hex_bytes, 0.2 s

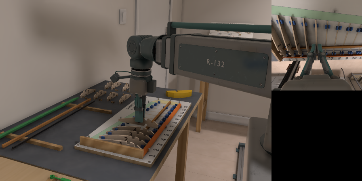R 20 340 822, 0 100 -1, 39 1 92, 3. Camera 397, 1 29 96, 100 -2 0

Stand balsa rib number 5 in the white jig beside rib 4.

7FF801868800800800FFF
